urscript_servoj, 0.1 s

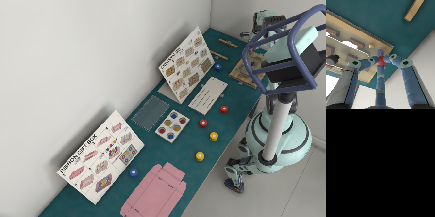R joints 57 54 72 7 51 31, 326 -526 68, 0 -1 -100, -4 -100 1, 13, tips 0 -13 146, 14 8 146, -13 7 146. Torso joints 292. Base. Camera -56 859 1443, 37 -40 -84, -81 -59 -8
servoj([0.9878, 0.9385, 1.2495, 0.1227, 0.8870, 0.5444])
rq_move(231)
set_thumb([0.000, -0.013, 0.146])
set_index([0.014, 0.008, 0.146])
set_middle([-0.013, 0.007, 0.146])
set_torso([0.292])
set_base([0.000, 0.000, 0.0000])

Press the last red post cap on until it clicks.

servoj([0.9840, 0.9397, 1.2513, 0.1223, 0.8816, 0.5477])
rq_move(255)
set_thumb([0.000, 0.006, 0.135])
set_index([-0.012, -0.006, 0.127])
set_middle([0.013, -0.006, 0.128])
